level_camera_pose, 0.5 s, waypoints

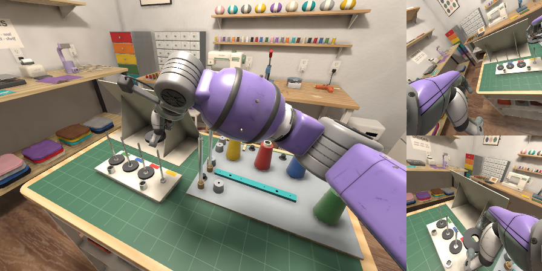R -132 242 370, -38 92 -2, -7 -1 100, 32, tips 17 15 110, 15 79 110, 6 45 63, -10 43 55. L -465 116 109, 0 100 0, 20 0 -98, 40, tips 15 -9 116, 15 -84 116, 7 -43 74, -10 -40 66. Base. Camera 433, 0 54 84, 100 0 0
R467561343462592498493499600032t500500500i500500500m500500500r500500500 L384529277500600500520500402040t500500500i500500500m500500500r500500500 B500500500

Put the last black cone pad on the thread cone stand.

R466589343461592499495499600017t500507499i501494499 L384529277500600500520500402039t500500499r500500499
